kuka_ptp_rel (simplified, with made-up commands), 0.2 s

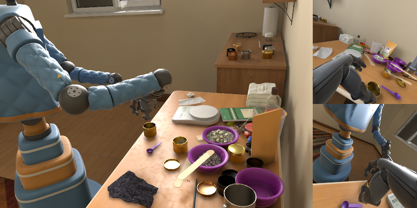R joints 32 52 -24 81 96 -98 -87, 418 -380 157, -11 4 -99, -17 98 6, 12, tips 17 26 107, 26 67 109, 6 44 75, -13 40 66. L joints 33 -6 -52 66 35 -25 48, 495 -212 115, -14 -82 -55, -99 17 0, 81, tips 17 2 124, 28 -96 124, 6 -95 125, -13 -40 67. Torso joints 355. Camera 119 -1286 667, 34 84 -43, 91 -41 -9

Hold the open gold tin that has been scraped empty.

R: PTP_REL {A1 -0.36, A2 0.25, A3 0.98, A4 1.11, A5 0.02, A6 -0.04, A7 0.41}
R: GRIP(12.5)
L: PTP_REL {A1 -0.66, A2 -0.36, A3 1.18, A4 1.14, A5 -1.09, A6 -0.85, A7 -0.70}
L: GRIP(80.8)
SET_torso({t1 -18.5})
